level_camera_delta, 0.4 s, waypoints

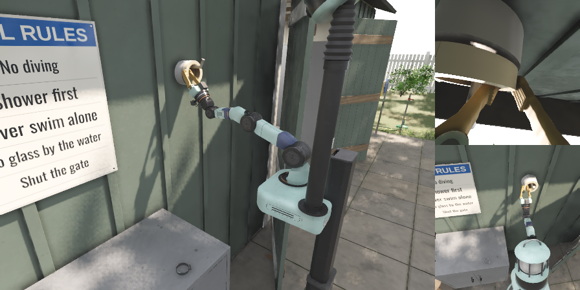R -141 107 1209, -54 -72 44, -58 -6 -81, 15. Camera 1700, 0 36 93, 100 0 0

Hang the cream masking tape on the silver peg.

R499501501500500500540
